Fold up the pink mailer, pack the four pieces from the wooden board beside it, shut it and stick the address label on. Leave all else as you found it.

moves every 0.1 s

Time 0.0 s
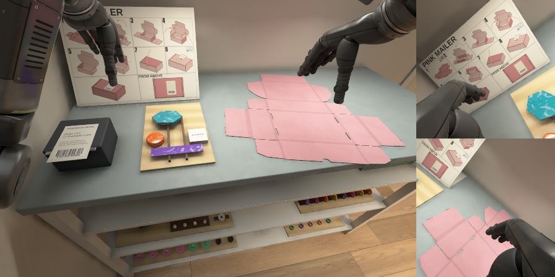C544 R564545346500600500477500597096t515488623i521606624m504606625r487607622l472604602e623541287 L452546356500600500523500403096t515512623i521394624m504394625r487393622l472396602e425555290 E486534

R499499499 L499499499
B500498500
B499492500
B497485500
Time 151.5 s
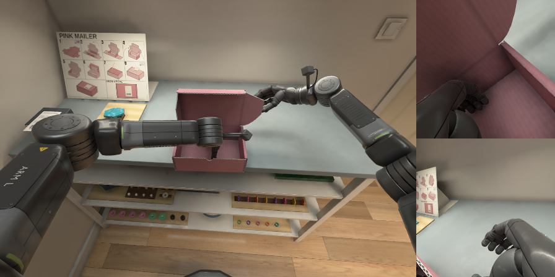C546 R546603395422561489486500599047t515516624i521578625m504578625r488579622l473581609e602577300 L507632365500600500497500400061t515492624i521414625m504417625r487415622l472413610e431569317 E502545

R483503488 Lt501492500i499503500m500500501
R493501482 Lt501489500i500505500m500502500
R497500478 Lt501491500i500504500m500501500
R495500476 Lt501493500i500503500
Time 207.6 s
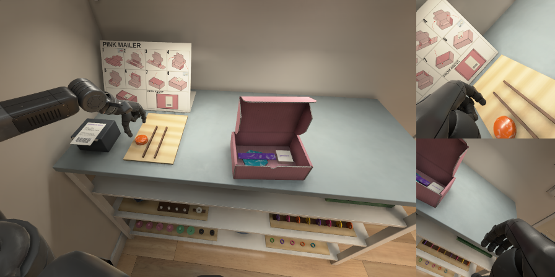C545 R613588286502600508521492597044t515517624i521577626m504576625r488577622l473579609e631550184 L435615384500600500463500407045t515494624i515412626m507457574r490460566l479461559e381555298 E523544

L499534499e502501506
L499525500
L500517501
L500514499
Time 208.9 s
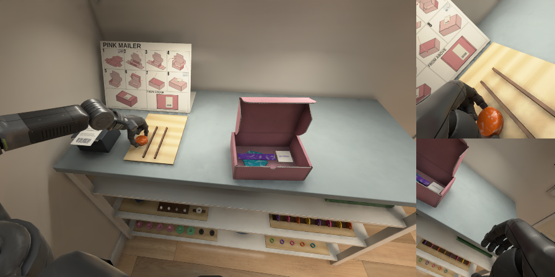C545 R613589286502600508521492597044t515517624i521577626m504576625r488577622l473579609e632550184 L434631383500600500463500407031t515485624i515421626m507457574r490460566l479461559e383556300 E523544

Lt501486498i502514498m500500497r500500497l500500497
Lt501480496i502520496l501500497
L501497501m500500497r500500497
L501489501t501479496i501521495m500500497r500500497l501499498
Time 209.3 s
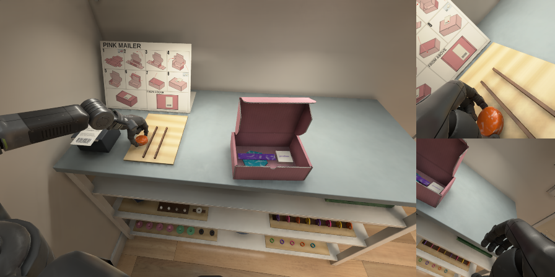C545 R613589286502600508521492597044t515517624i521577626m504576625r488577622l473579609e632550184 L434630383500600500463500407027t515482624i515424625m507457570r490460563l479461556e383556300 E523544

L501480500t501480496m500500497l500499498
L500476500m500500497r500500497l500500498
L500477500m500500497r500500497l500500498
L500485500
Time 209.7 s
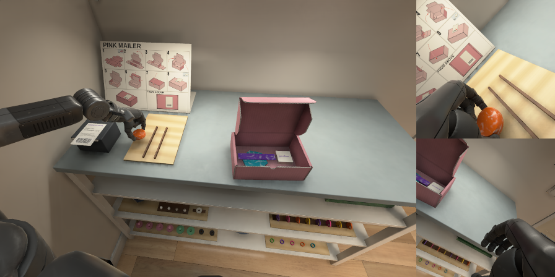C545 R613589286502600508521492597044t515517624i521577626m504576625r488577622l473579609e632550184 L434621383500600500464500407027t515483624i514424625m507457566r490460559l479460553e382555299 E523544

L501493500m500500497r500499497l500499498
hold
hold
Lm500499498r499499499l500499499
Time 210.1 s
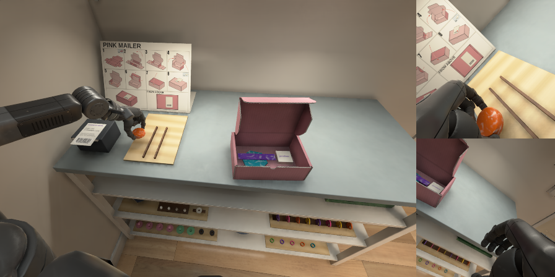C545 R613589286502600508521492597044t515517624i521577626m504576625r488577622l473579609e632550184 L434621383500600500463500407027t515483624i514424625m507457564r490459557l479459552e381555298 E523544

L508491496500504500500
L522477488500510500500
L534467481500514500500i504520496m500499500r500499499
L541467477500516501500
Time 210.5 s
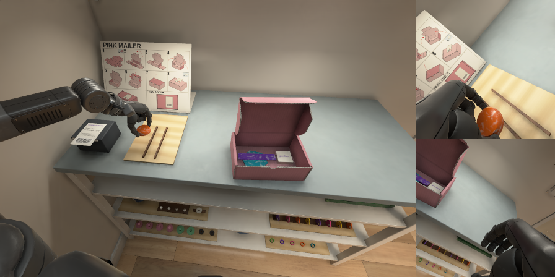C545 R613589286502600508521492597044t515517624i521577626m504576625r488577622l473579609e632550184 L444611378500600500451500413028t515482624i515424625m507455563r490458556l478459551e381554298 E523544

L544474476500517501500
L547483474499518500500
L548490474499517499500
L549496473499516500500
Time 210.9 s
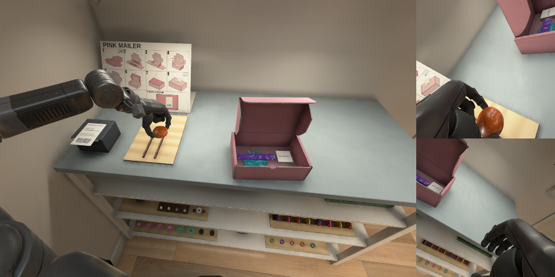C545 R613589286502600508521492597044t515517624i521577626m504576625r488577622l473579609e631550184 L463605367500600500431500428028t515482624i516424625m507455563r490457556l478459551e383554302 E523544

L549498473500516500500
L550500472500517500500e516500522
L549500472500516499500
L549499472500516499500
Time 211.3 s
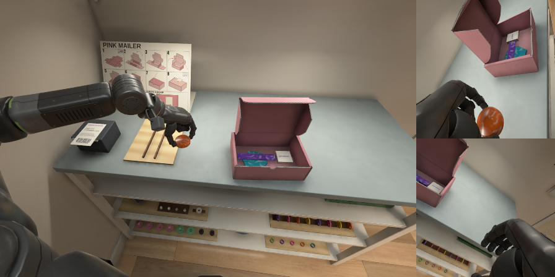C545 R613589286502600508521492597044t515517624i521577626m504576625r488577622l473579609e631550184 L483605356500600500416500446028t515482624i516424625m507455563r490457556l478459551e390554311 E523544

L549500472499516500500
L549500473499516500500
L550500475500515500500
L552499478500514499500e539502529
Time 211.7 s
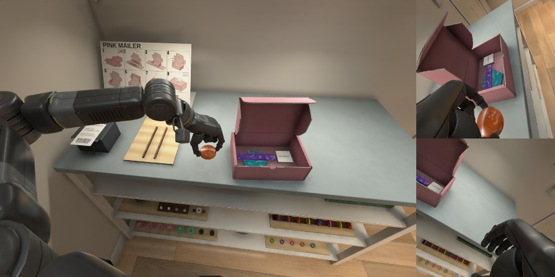C545 R613589286502600508521492597044t515517624i521577626m504576625r488577622l473579609e631550184 L504605345499600500406500466028t515482624i516424625m507455563r490457556l478459551e402557322 E523544

L553499485500511500500e544502529
L555500493500508500500e550501528
L555501501500505500500e554502525
L555501507t503479496i501520496e553502520
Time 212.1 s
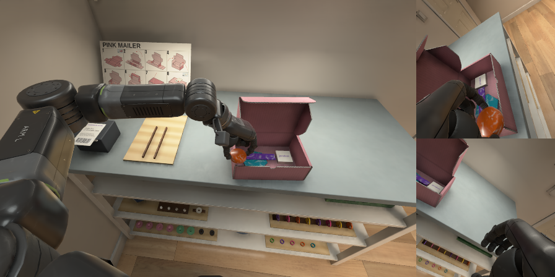C545 R613589286502600508521492597044t515517624i521577626m504576625r488577622l473579609e631550184 L523605342499600500403499475028t515482624i516424625m507455563r490457556l478459551e422557334 E523544

L555500510e554502516
L555500511e553503511
L554502512500500499500e554502508
L553503512
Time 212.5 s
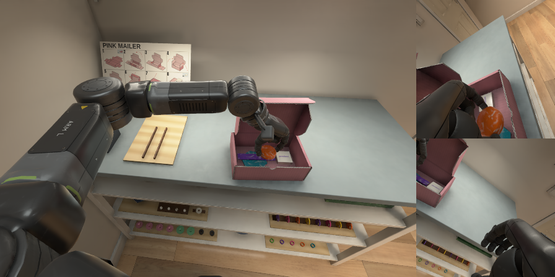C545 R613589286502600508521492597044t515517624i521577626m504576625r488577622l473579609e631550184 L549606347499600499403499476028t516482624i515424625m507455563r490457556l478459551e445558339 E523544

L542516510
L524534506
L507549504
L499551502
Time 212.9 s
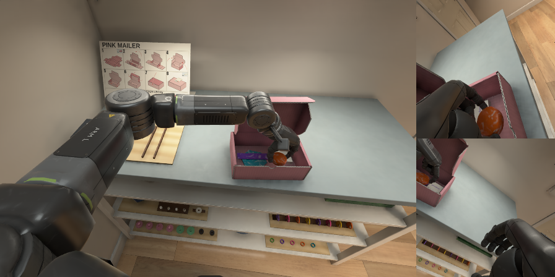C545 R613589286501600508521492597044t515517624i521577626m504576625r488577622l473579609e631550184 L558621349499600499403499476028t516482624i515424625m507455563r490457556l478459551e457565338 E523544

L498542500e502520496
L498528499
L499513500t500490499i501511499
L499504500t500499500i500501500
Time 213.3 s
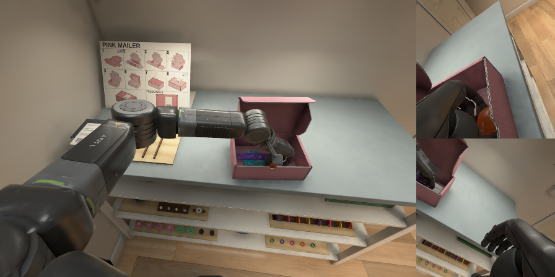C545 R613589286501600508521492597044t515517624i521577626m504576625r488577622l473579609e631550184 L559631349500600500403499476028t516482624i515424625m507455563r490457556l478459551e458571337 E523544

Lt500501500i500499500
Lt500501500i500498500
Lt500502500i500498500
Lt500502500i500498500
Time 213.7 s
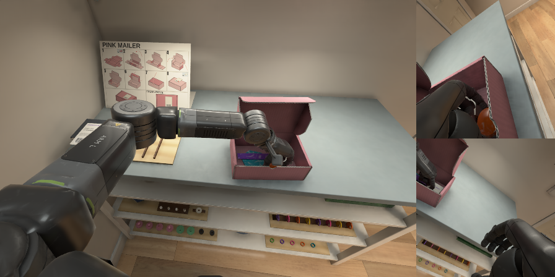C545 R613589286501600508521492597044t515517624i521577626m504576625r488577622l473579609e631550184 L559632349500600500403500476032t516485624i515421626m507455563r490457556l478459551e458571337 E523544

Lt500503500i500498500
Lm500501504r500502502l500501502
Lm500502507r500502506l500502505
Lt499501500m500502508r500500505l500501504
Lm500500506r500500503
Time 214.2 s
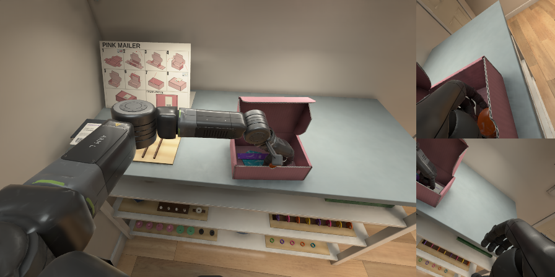C545 R613589286501600508521492597044t515517624i521577626m504576625r488577622l473579609e631550184 L559632349500600500403500476034t516487624i515419626m507457569r490459561l478460555e458571337 E523544

Lt499500500m500500504r500500502l501500502
Lr500500502
Lm500500502r500500502l500500502
Lr500500502l500500502
Lr500500502
Lr500500502
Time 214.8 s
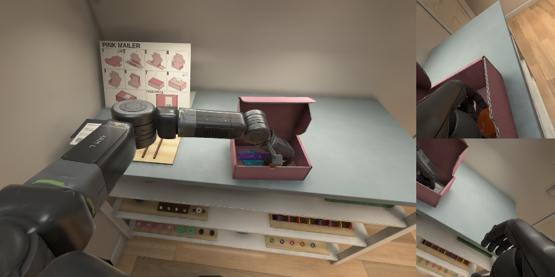C545 R613589286501600508521492597044t515517624i521577626m504576625r488577622l473579609e631550184 L559632349500600500403500476035t515488624i515419626m507457574r490459565l478460558e458571337 E523544

L498499500l500500501
L497499500r500501501
hold
hold
hold
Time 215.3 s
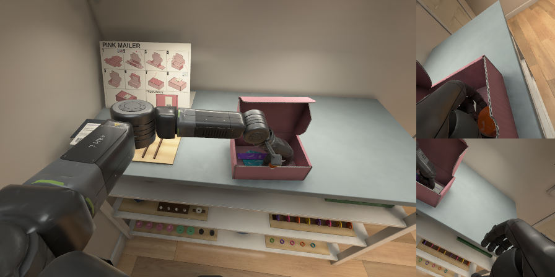C545 R613589286501600508521492597044t515517624i521577626m504576625r488577622l473579609e631550184 L558632349500600500403500476035t515488624i515419626m507457574r490460566l478460559e457571337 E523544

L499483499
L499466499
L500453500
R497498503 L497450499
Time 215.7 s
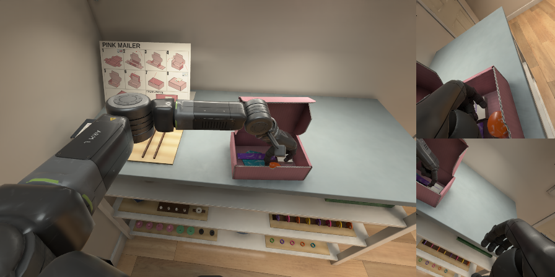C545 R613589286501600508521492597044t515517624i521577626m504576625r488577622l473579609e631550184 L558621349500600500403500476035t515488624i515419626m507457574r490460566l478460559e456566338 E523544

R489493518499498500500 L486455497e488474504
R480487536499497500500 L473464495
R474484547498496500500 L459479493
R473484549498496500500t500501500i500499500r500499500l500499500 L450491491
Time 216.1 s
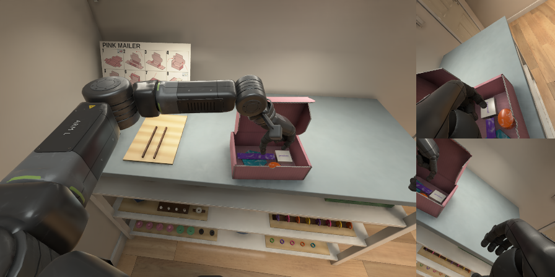C545 R606585298501600507518493598044t515517624i521577626m504576625r488577622l473579609e636554202 L549606347500600500403500476035t515487624i515419626m507457574r490460566l478460559e446558339 E523544

R473484547498496500500t500505499i500496499m500498499 L445498489
R474484545499496499500t500502500i500498500m500499500e498500564 L445498487
R475483545499496499500r500499500 L445498487500499500500
R475483546499497500500 L445497489500498500500
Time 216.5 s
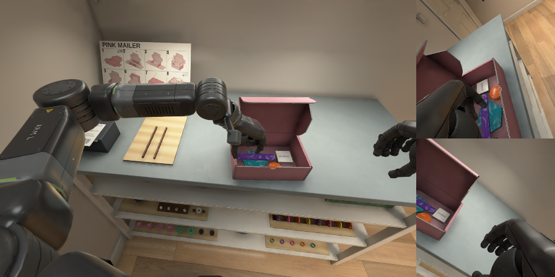C545 R596579317501600504512496599040t515520624i521574626m504575625r488576622l473578609e636555229 L527605342500600501403500475035t515487624i515419626m507457574r490460566l478460559e425558334 E523544

R474484546499497500500 L445495493500495500500
R474485546499496500500t500501500i500499500m500498500r500498500l500498500 L445492496500491500500e449492473
R474485545499496500500t500505499i500496499 L447489500500487499500e451490469
R474485545499496500500t500501500i500499500 L448486504500484499500
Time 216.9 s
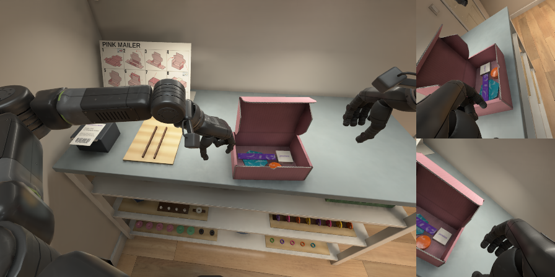C545 R586573336500600501507499600038t515521624i521573626m504574625r488574622l473576609e629553252 L505602341501600501407502464035t515487624i515419626m507457574r490460566l478460559e404555323 E523544

R471486544500497500500 L451485506501482499500
R469489542500498500500t500500501i500499500m500498500r500498500l500498500 L454486507501481499500
R467491541500498500500t500503500i500497500l500497500 L456485508501481498500
R465494539t501513498i499492499m500496499 L456484508501482498500
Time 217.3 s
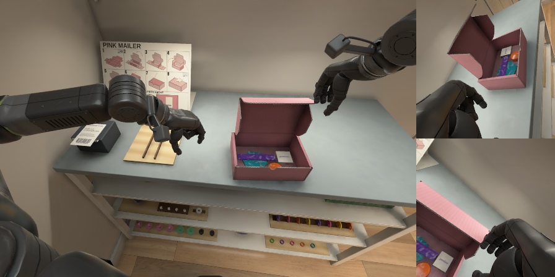C545 R575569353500600500503500600036t515521624i521572625m504572625r488573622l473575609e616549271 L488598344503600503418504443035t515487624i515419626m507457574r490460566l478460559e388553308 E523544

R462497537t500504500i500498500m500499500e464490532 L456485507501482499500
R460497535t500498500i500502500 L456484507502481499500
R460498534 L456484507502481499500
R462499532i500502500 L459485507501482499500
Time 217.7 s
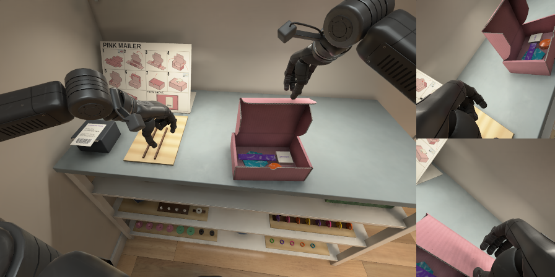C545 R559568368500600499502501600030t515526624i521570625m504571625r488572622l473573609e599545284 L470592347504600506436507424035t515487624i515419626m507457574r490460566l478460559e379551293 E523544

R476499521 L474490504500488499500
R492499507501500500500
hold
hold
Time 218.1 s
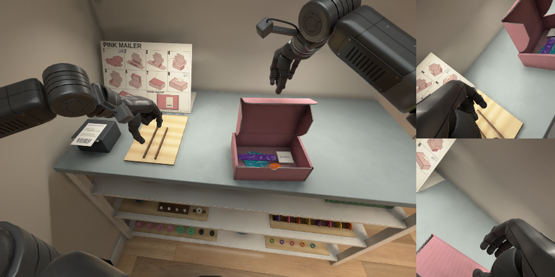C545 R551568376500600500502500600032t515523624i521571625m504571625r488572622l473573609e592544288 L461589349505600507447508416035t515487624i515419626m507457574r490460566l478460559e377551287 E523544

hold
hold
hold
R500499498
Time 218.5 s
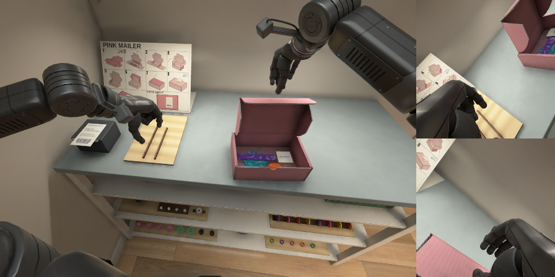C545 R551568376500600500502500600032t515523624i521571625m504571625r488572622l473573609e592544288 L461589349505600507447508416035t515487624i515419626m507457574r490460566l478460559e377551288 E523544

R500499497
hold
hold
hold
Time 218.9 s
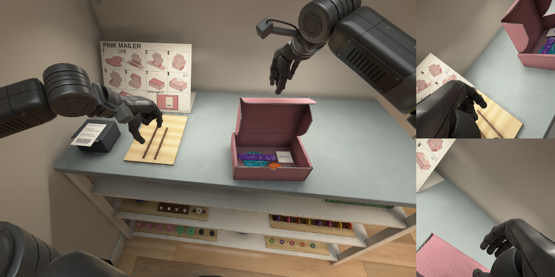C545 R551568375500600500502500600032t515523624i521571625m504571625r488572622l473573609e592544288 L461589349505600507447508416035t515487624i515419626m507457574r490460566l478460559e377551288 E523544

hold
R501511495498500500500
R502522491494500500500
R502526492491501501500
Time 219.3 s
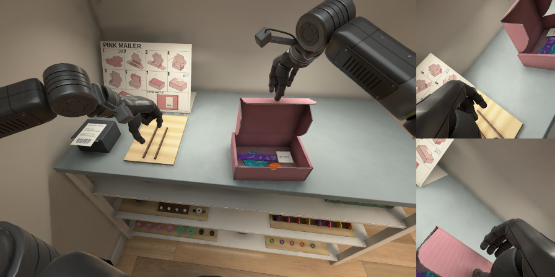C545 R551574373500600495502505600032t515523624i521571625m504571625r488572622l473573609e593546288 L461589349505600507447508416035t515487624i515419626m507457574r490460566l478460559e377551288 E523544

R501521496489501501500
R500520499487500500500
R500519500489499500500t500500501
R501514492500500500500
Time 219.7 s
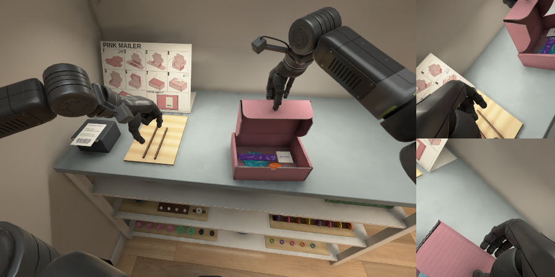C545 R551581373499598480502520598033t515522624i521571625m504571625r488572622l473573609e587548291 L461589349505600507447508416035t515487624i515419626m507457574r490460566l478460559e377551288 E523544

R501509482512500499500e535512484
R502507476519500499500
R501508476519500500500
R500510478519500500500
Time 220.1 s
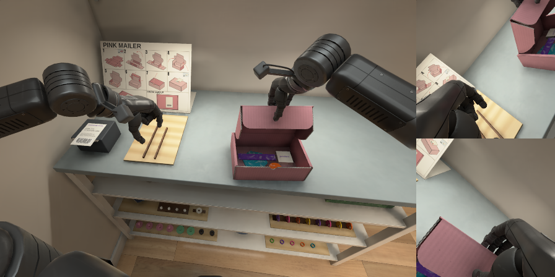C545 R551584366500600500503500600033t515523625i521571625m504571625r488572622l473573609e601554283 L461588349505600507447508416035t515487624i515419626m507457574r490460566l478460559e377551288 E523544

R500511479519500500500
R500514477519500500500
R500514478518500500500
R500511484512500500500
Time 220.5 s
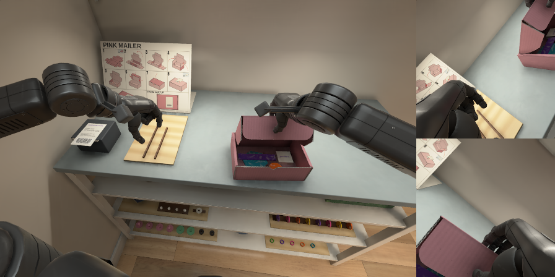C545 R551589359501596526503474596033t515523625i521571625m504571625r488572622l473573609e612562274 L461589349505600507447508416035t515487624i515419626m507457574r490460566l478460559e377551288 E523544

Rt500500499
Ri500499500
hold
Rm499499500
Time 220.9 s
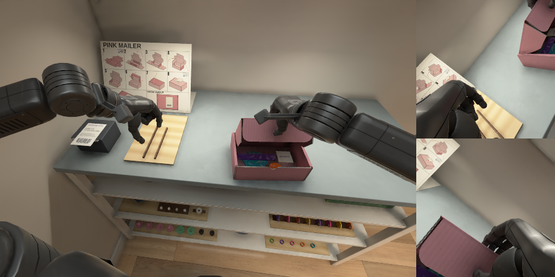C545 R551590357501595530503470595034t515522624i521571625m504571625r488572622l473573609e613564273 L461589349505600507447508416035t515487624i515419626m507457574r490460566l478460559e377551288 E523544

R501505494504500500500
R501513485511500500500t500503500i500498500r500495500l499496500e510515486
R501521479517500500500t501506499i500496499m501497499r500494500l499495500
R500524478519500500500
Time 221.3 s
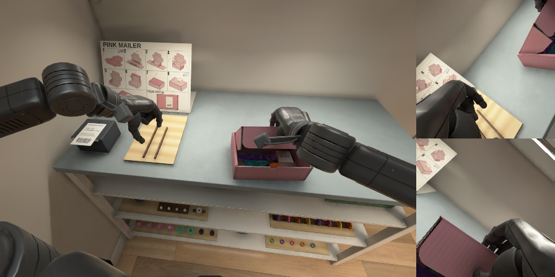C545 R551595352502589545503454589032t515523624i521570625m504570625r488569622l472569609e616569268 L461588349505600507447508416035t515487624i515419626m507457574r490460566l478460559e377551288 E523544

R500524481519500500500t501507499r500499500l500497500
R500524484517499500500t500507499
R500521488514499500500r500499500
R500520490510500500500e500521485
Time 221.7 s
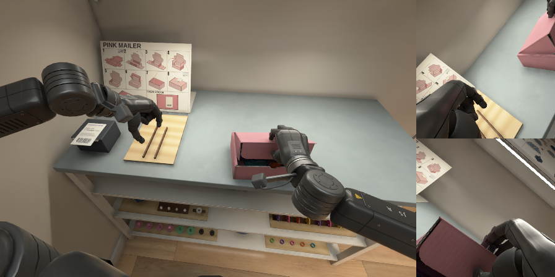C545 R550602348502578563502437578031t515524624i521569625m504570625r488569622l472567609e618583259 L461588349505600507447508416035t515487624i515419626m507457574r490460566l478460559e377551288 E523544

R500517492505500500500
R500513494500500500500t500505499
R501510497495500501500t500503500m500499500
R501508498493500501500t500502500i500499500
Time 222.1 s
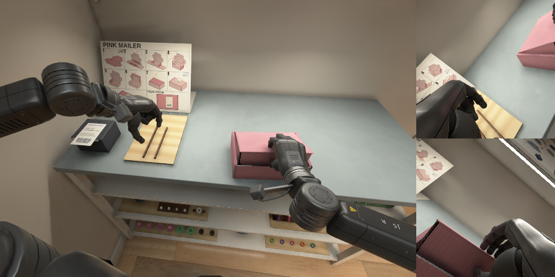C545 R550608345502577564502436577031t515524624i521569625m504570625r488568622l472567609e618586256 L461588349505600507447508416035t515487624i515419626m507457574r490460566l478460559e377551288 E523544

R501506498491499501500t500501500m500499500
R500504496489499500500t500501500i499500500m500499500r500501500
R500503495488500500500i500501500m500501500l500501500 L501499500
R500502494488500501500t500499500i500502500m500501500r500502500l500502500
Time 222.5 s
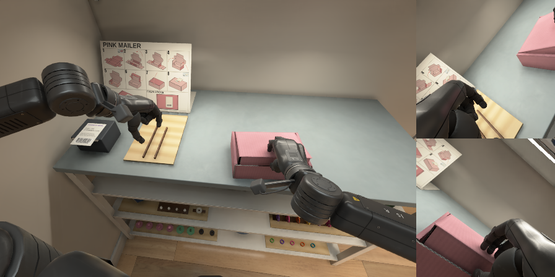C545 R550610343502585552502448585032t515523624i521570625m504571625r488569622l472567609e618583258 L461588349505600507447508416035t515487624i515419626m507457574r490460566l478460559e377551288 E523544

R501502493488500501500t500500499i501500500m500500499r500501500l500501500
R501502493488500500500t500499500i501500500r500501500l500501500
R501504494487500500500t500495500i500504500m500503499r500505500l500505500e500487508
R501506496486500501500t500491500i500508500m500508500r500511500l500512500e498486510
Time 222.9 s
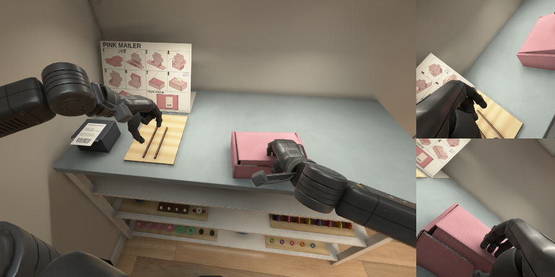C545 R550612340501594534502466594039t515520624i521574625m504575625r488573622l472571609e619579261 L461588349505600507447508416035t515487624i515419626m507457574r490460566l478460559e377551288 E523544

R501507496484500501500t500494500i499505500m500505500r500508500
R501507497484500500500t500493500i500507500m500508500r500508500l500511500
R501506498487500500500m500507500l500506500
R501506498i500504500
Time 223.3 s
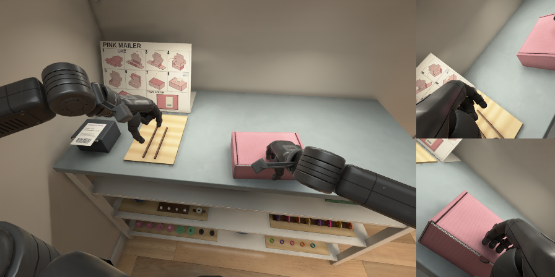C545 R550615338501599515502485599055t514513624i521581625m504584625r488582622l472584609e617574265 L461588349505600507447508416035t515487624i515419626m507457574r490460566l478460559e377551288 E523544

R501504499497500500500i500503500m500500501
Rm500497500
R503490499500499501500m500497500
R507472498502496502500m500497500
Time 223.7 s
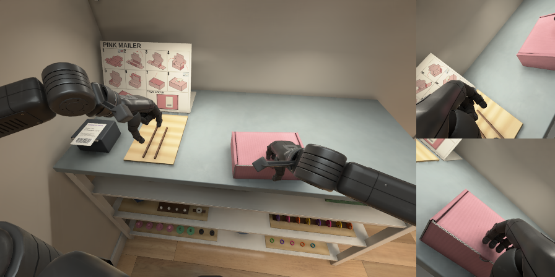C545 R550613338500599514501486599056t515512624i521583625m504583625r488583622l472585609e618574264 L461588349505600507447508416035t515487624i515419626m507457574r490460566l478460559e377551288 E523544

R513465497504492502500t500502500i500497500m500497500r500498500l500498500
R519476495506487503500t501508500i500496500m500499500
R523490494508484504500t500502500i500498500m500498500e525492462
R525497494508483505500t501506500i500497500r500498500l500498500
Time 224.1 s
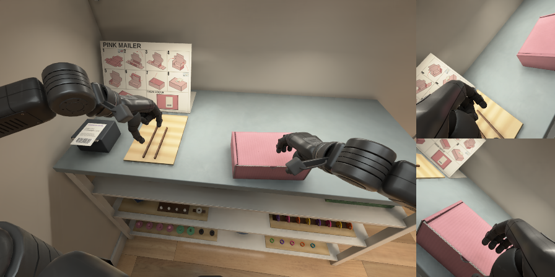C545 R558605336492597522484477596049t515516624i521580625m504581625r488581622l472583609e626569254 L461588349505600507447508416035t515487624i515419626m507457574r490460566l478460559e377551288 E523544

R525499494508483505500t501515498i500491500m500494500r500497500l500497500
R525500495508483505500t500500501i500497500m500497500
R525500495508483505500t500507499i500495500m500497500r500497499l500497500
R525500494508483505500t499493501i500501500m500499500
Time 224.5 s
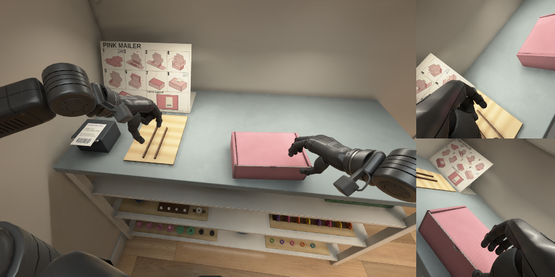C545 R566605335481594528465467588039t515522624i521575625m504577625r488578622l473579609e633566239 L461588349505600507447508416035t515487624i515419626m507457574r490460566l478460559e376551288 E523544

R524499495507484504500t500499500m500501500r500497500l500497500
R523499497507486504500t500496500i500500501m500498500e505497482
R520499498507487504500t500501500i500499500m500499500r500499500l500499500e501512486
R520500497507486504500t500502500i500499500m499500500r500498500l500498500
